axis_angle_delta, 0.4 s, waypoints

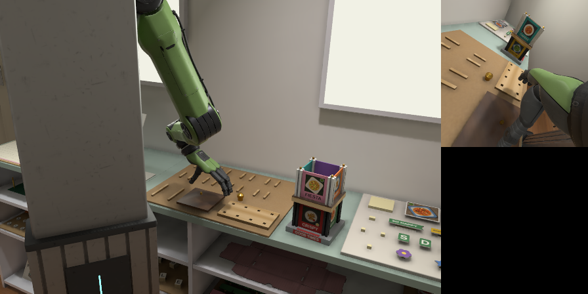R 213 -406 74, -2 -4 -100, -81 -58 4, 96, tips 15 -30 112, 21 123 113, 4 124 114, -12 125 110. Base. Camera -930 42 685, 86 -36 -35, -38 -92 1

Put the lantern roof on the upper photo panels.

position: -0.1 -0.1 0.0; rotation: -0.78 -0.46 0.42 0.1; thumb: 0.0 0.0 -0.1; index: 0.0 0.0 0.0; middle: 0.0 0.1 0.0
base: 0.0 0.0 4.6
